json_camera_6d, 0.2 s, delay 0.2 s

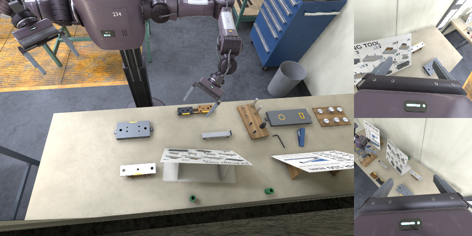R -395 -190 600, 53 78 33, -65 63 -43, 110. L 88 -50 786, -56 78 28, -80 -60 6, 110. Base. Camera 1922, 2 -48 -88
{"right": {"position": [-0.395, -0.190, 0.600], "rotation": [0.542, -0.009, -0.840, -0.650, 0.629, -0.426], "gripper": 0.110}, "left": {"position": [0.088, -0.050, 0.786], "rotation": [-0.214, 0.194, -0.957, -0.798, -0.600, 0.057], "gripper": 0.110}, "base": [0.000, 0.000, 0.000]}

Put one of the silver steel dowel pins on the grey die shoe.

{"right": {"position": [-0.394, -0.190, 0.600], "rotation": [0.541, -0.010, -0.841, -0.650, 0.629, -0.426], "gripper": 0.110}, "left": {"position": [0.187, 0.017, 0.907], "rotation": [0.175, 0.385, -0.906, -0.965, -0.117, -0.236], "gripper": 0.110}, "base": [0.000, 0.000, 0.000]}
